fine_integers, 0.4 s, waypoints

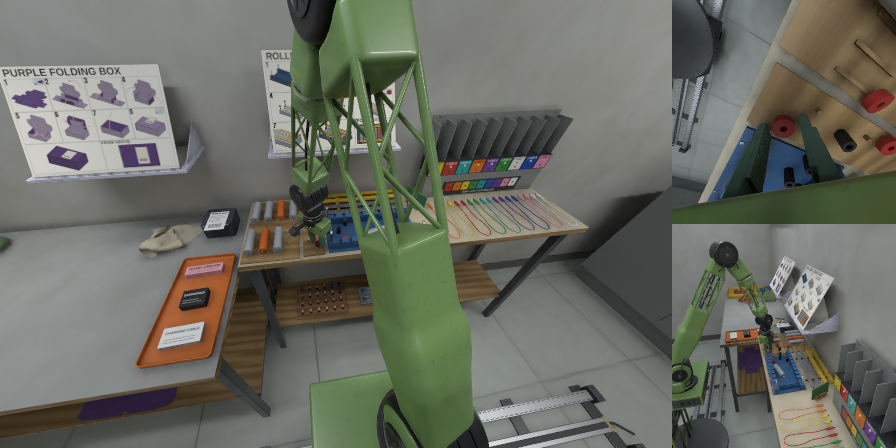R 607 163 14, 8 -7 -99, 71 71 1, 36. Base. Camera 24 183 627, 74 -11 -66, -15 -99 0
60732,16263,1440,11648,28130,-489,3602,0,0,0

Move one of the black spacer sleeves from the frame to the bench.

65298,15136,6678,6026,29807,-302,3602,6,-1,0
